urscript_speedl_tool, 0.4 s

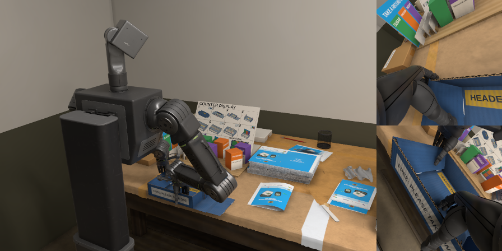R -73 852 1432, -3 99 -12, 20 12 97, 73, tips 13 -7 104, 18 78 106, 4 80 105, -10 77 102, -23 78 91. L -139 838 1620, 4 99 -16, 6 -16 -99, 81, tips 13 7 103, 18 -89 104, 3 -90 105, -11 -90 102, -23 -88 85. Base. Camera 1672, -1 33 95, 100 3 0

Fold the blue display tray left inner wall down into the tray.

speedl(in_tool([0.000, 0.000, 0.000, 0.00, 0.00, 0.00]), a=5) # right
rq_move(19) # right
set_thumb([0.000, 0.000, 0.000]) # right
set_index([0.000, 0.000, 0.000]) # right
set_middle([0.000, 0.000, 0.000]) # right
set_ring([0.000, 0.000, 0.000]) # right
set_little([0.000, 0.000, 0.000]) # right
speedl(in_tool([-0.031, 0.017, 0.002, 0.03, 0.03, -0.53]), a=5) # left
rq_move(0) # left
set_thumb([0.000, 0.000, 0.000]) # left
set_index([0.000, 0.000, 0.000]) # left
set_middle([0.000, 0.000, 0.000]) # left
set_ring([0.000, 0.000, 0.000]) # left
set_little([0.000, 0.000, 0.000]) # left
set_base([0.000, 0.000, 0.000])
